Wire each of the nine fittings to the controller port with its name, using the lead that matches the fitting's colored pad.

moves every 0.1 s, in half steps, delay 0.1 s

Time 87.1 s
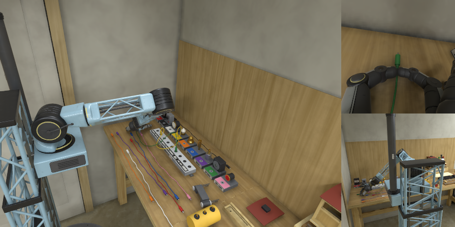C529 R437741631475564573589484544000t500487658i530623658m500507660r470623659e493621502

R500502500r500496503
R500496500i500498502r500498502
R500490500
R500482500
R500476500t500505498i500498501r500498501
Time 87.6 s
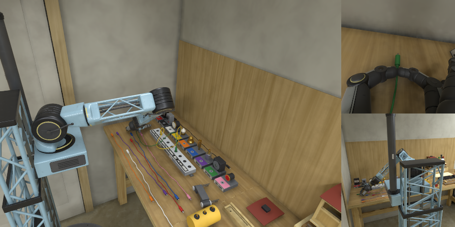C529 R437740631476564573589484544000t500487658i530619662m500507660r470619662e493619502

R500468500i500498501m500492496r500497502
R500458500t500506497i500497502r500496503
R500442500i500495504m500491495r500495504
R498434498t500506496i500494504m500490494r500495504
R500452500t500507496i500494504m500489494r500495503
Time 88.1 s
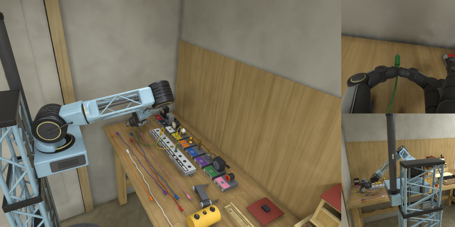C529 R437728631476563573589483543000t500488658i530613666m500507661r470613666e491607501

R498480500i500495503m500489493
Rt500508496m500488493r500497502
Rt500508495i500497502m500487492r500497502
Rt500509495i500496502r500496503
R503494495i500496503m500486491r500495503
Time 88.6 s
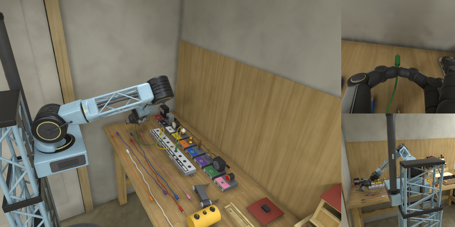C529 R437725631476563573589484544000t500488658i530607670m500507661r470608670e491605501

R508470473t500509494i500496502m500485490r500496502
R514444446t500510494i500496502m500484490
R526434422i500496502r500497502
R537444410t500511493i500498501m500483489r500498501
R546456406i500500501m500482488r500499500
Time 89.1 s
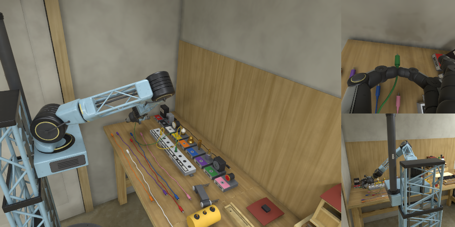C529 R441715619476564573589483543000t500488658i530602672m500507661r470603672e492596490

R549466402i500502499r500501499
R553472401t500512492i500503498m500481487r500503498
R555478404499498496500i500503498m500480487r500504498
R556478408496494483500t500513492i500504498m500480486r500504498
R555476414494490472500t500513491m500479485
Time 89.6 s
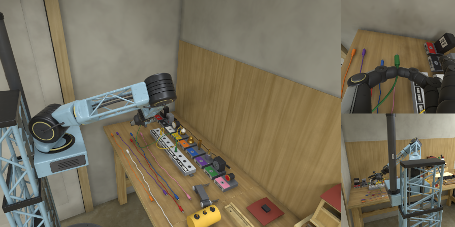C529 R456706592478565573587479544000t500488658i530606671m500507661r470606671e492585458

R552476424492486465500t500514491m500478485
R553482428490486465500m500478484
R554482434490484463500t500515490m500477483
R551484438490484463500i500499500m500476483
R555484441490482465500m500476482r500499500
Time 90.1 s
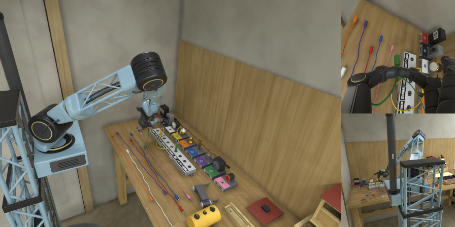C529 R469701574491575566571458557000t500488658i530607670m500507661r470607670e480563452

R557488441489482467500t500516489i500499501m500475481r500499501
R558490445489482467500i500499501r500499501
R558492445489482467500t500517488i500498501m500474480r500499501
R559494450489480467500m500473480r500498501
R561496450489478467500i500498501m500473479
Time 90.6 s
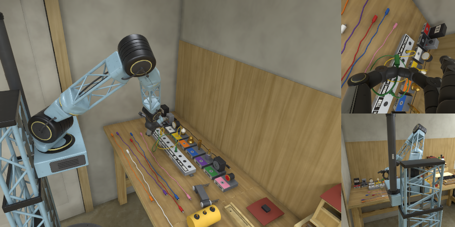C529 R484699560504581559546446571000t500488658i530604671m500507661r470605671e470550450

R562498453489478469500t500518487m500472478r500498501
R562498453489478469500
R562500455486476470500t500519487i500499501m500471477r500498501
R562500455486476470500t500519486i500498501
R562500455486476470500m500470476r500498501
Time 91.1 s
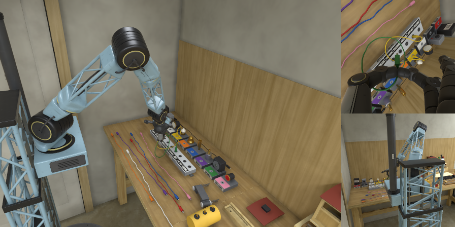C529 R500699547514584553514446583000t500489658i530603672m500507661r470603672e466545450

R562500455488476473500t500520485i500498501m500469475
R562500455486474472500r500498501
R563502451486474472500i500498501m500468474
R562500455485474474500t500521484m500468473r500498501
R562502453485476474500i500498501m500467472r500498501
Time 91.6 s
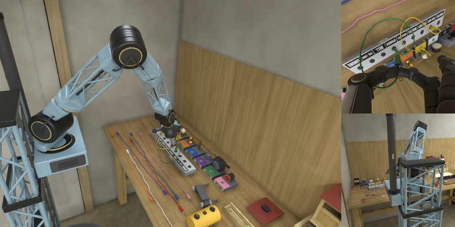C529 R516699536523585547482456588000t500489658i530600674m500507661r470601673e464545448

R565504449483474474500t500522484
R567504450483474476500t500522483i500498501m500466471r500498501
R570504446483474476500m500466470r500498501
R573506441485474476500t500523482i500498501m500465469r500498501
R576508437483472476500i500498501r500498501
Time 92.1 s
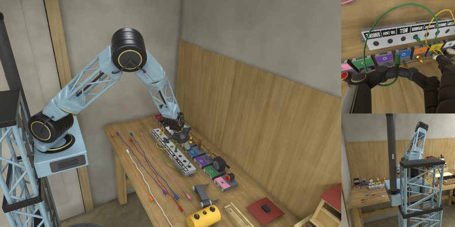C529 R533701522531585542454475585000t500489658i530598675m500507661r470598675e466547444

R580510436483474478500i500498501m500464468r500498501
R589514434485474478500t500524481i500498501r500498501
R590524438486476480500i500498501m500463467r500498501e532566423
R590534449488480483500e537578428
R584542464491484486500e538580449
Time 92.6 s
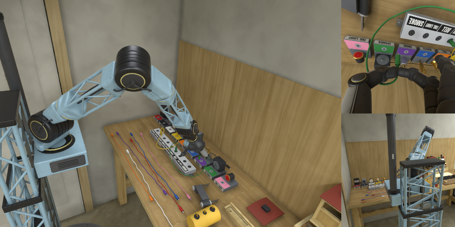C529 R555706507537585538433496574000t500489658i530596676m500507661r470596676e473562425

R571550485496490491500i500499500r500499500e540574476
R556552498
R540546511
R528536513
R514520509
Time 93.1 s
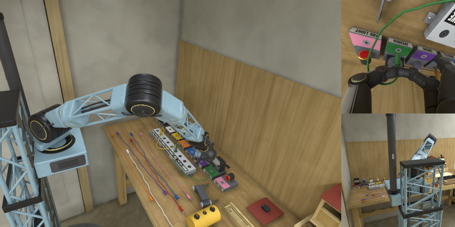C529 R569718506538584538429499571000t500489658i530595676m500507661r470595676e482579422

Rt500522483i500499501m500466471r500499501
Rt500520486i500497501m500469476r500497502
Rt500517488i500492503m500474480r500492503
Rt500513491i500494502m500478485r500494502
R502504502i500499501m500479486r500499500
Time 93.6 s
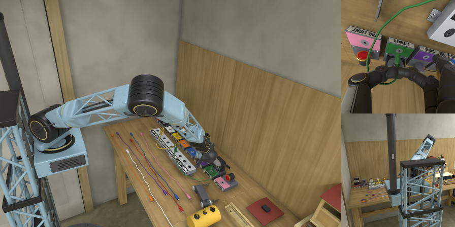C529 R569719506538584538430500571000t500489659i530589678m500507661r470589678e483579423

R504514511i500503499r500503499
R505524515t500513491i500504499r500504498
R507522516i500503499r500504499
R506516510i500503499r500503499
R507512506
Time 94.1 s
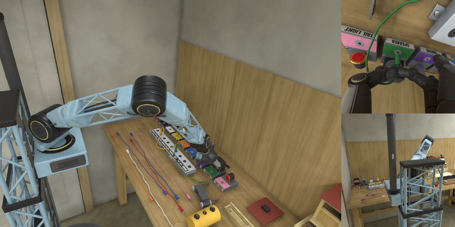C529 R571723509538584538430500571000t500488659i530593677m500507661r470594677e485581428

R505512505
R500512502
R495510497
Rt500515490i500501499m500477484
Rt500517488m500473480
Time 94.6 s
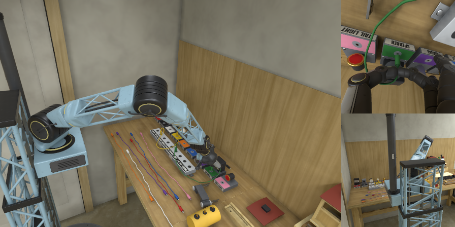C529 R571725509539584538430500571000t500489659i530594677m500507661r470594677e486581430

R500508498t500519486m500470477
Rt500521484m500467473
Rt500524481m500464468
R500508498492500506500t500525480m500463466
R500506498484500515500e508536473
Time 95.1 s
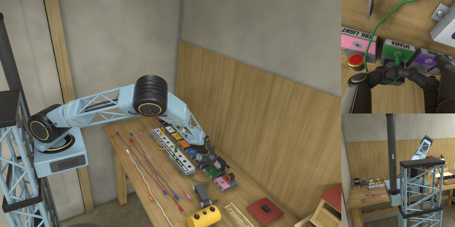C529 R571725509538585537430500571000t500489659i530595676m500506661r470594677e486583429

R500506498479500522500m500463467
R500504500476500525500
R498508502481500520500
R498516502
R498524500
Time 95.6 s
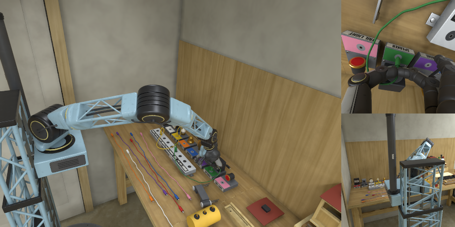C529 R571725509524594524429500571000t500489659i530595676m500506661r470594677e489589428

R498532500
R500532500
R500526500t500525481
R500516500
R500506500
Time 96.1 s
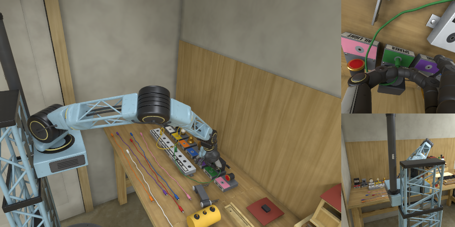C529 R570727509524594524430500571000t500489658i530595676m500507660r470594677e489590429

R500498500
R500492500500500502500
R500492498
Rt500523482i500499501m500465470
R500496500t500521484i500497501m500468474r500498501
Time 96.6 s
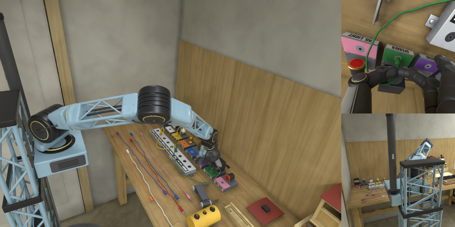C529 R570726509523594523429500571000t500489659i530594677m500506661r470594677e489590428

Rt500522483i500498501m500467472r500499500
Rt500524481i500499500m500464469
Rt500524480i500502499m500464467r500502499
R500498500t500516487i500511495m500474479r500511495
R500500500t500501495i500517491m500496493r500517491
Rt500492499i500521488m500510499r500522486
Rt500491499i500516490m500513499r500519487
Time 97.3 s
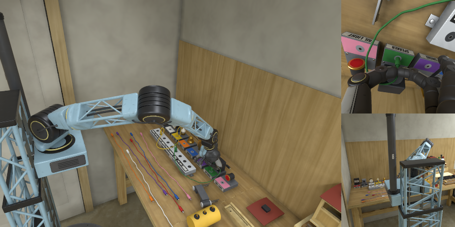C529 R570726509523594523430500571000t500487657i530609669m500508659r470608669e489590429

Rt500490500i500515489m500514501r500514490
R497494497i500510492m500506501r500508494
R495476495t500498500i500507494r500505496
R492452492m500499500
R488428489t500501501m500499500
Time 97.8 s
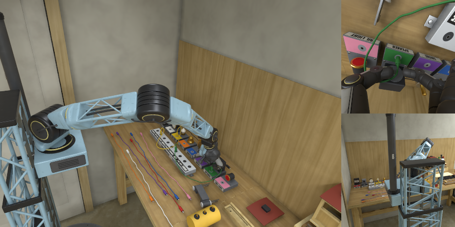C529 R570721508523594523430500571017t500479657i530624657m500519660r470624658e487586427

R488414489m500499500e469450474
R490402490e467448474
R486402497500500502500e466448480
R465420517501504504500e468444497
R440446540502510509500e475448513
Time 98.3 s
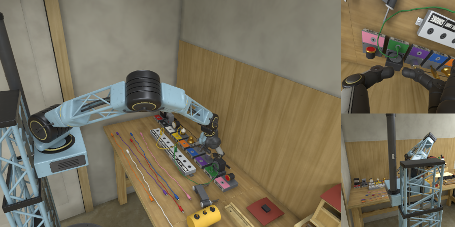C529 R565698507523594523430499572016t500479658i530625657m500518660r470624657e479572423

R418478555505518513500
R410498563508524518500
R406512563509528523500
R408514561509528525500
R413514558511530525500
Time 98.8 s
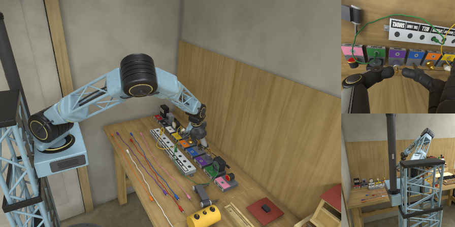C529 R543697522513596525448485584016t500479658i530625657m500518660r470624657e476562431

R420514555511530525500
R424514552511530525500e505506513
R427512551511530525500
R428512547511530525500
R430510546511530525500
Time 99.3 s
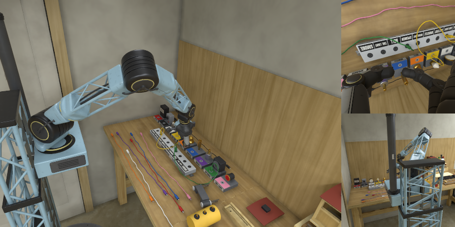C529 R523700535501595532478469592016t500479658i530625657m500518660r470624657e476561437

R432512546511530525500
R432512544511530525500
R435512543511530525500
R435512543511530525500
R437512543511530525500
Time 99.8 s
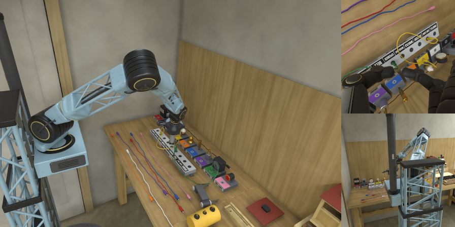C529 R506703547491591541511460591016t500479658i530625657m500518660r470624657e478563440

R435512543511530525500
R435510543511530525500
R433510542511530525500
R433512542511530523500
R432512544511530523500
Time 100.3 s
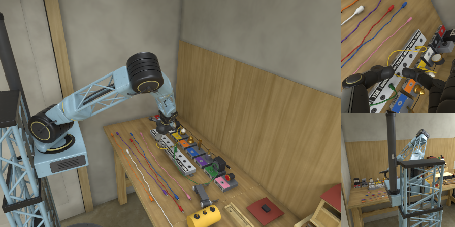C529 R489706558485584552543458580016t500479658i530625657m500518660r470624657e480566443

R432512544511530525500
R432512546511530525500
R430514546511530523500
R425514549511530523500
R421514550511532525500
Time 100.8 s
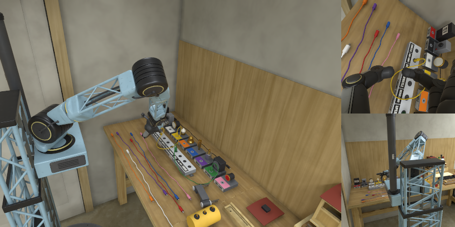C529 R471709570484576563571464561016t500479658i530625657m500518660r470624657e485572448

R421514552511532525500
R416516555511530523500
R411518558511530523500
R409522559509528523500
R411528558508526520500
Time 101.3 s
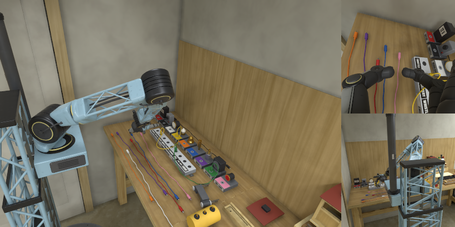C529 R450713585488567573591477536016t500479658i530625657m500518660r470624657e492586458

R421534552507520514500
R433540540506514510500e522578565
R459548526e518570545
R480548514
R495532505
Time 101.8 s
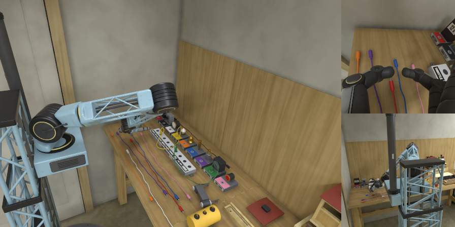C529 R436724594491563577595483525016t500479658i530625657m500518660r470624657e497605472

R498510500
hold
hold
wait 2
R505518513
R511536525500502500500
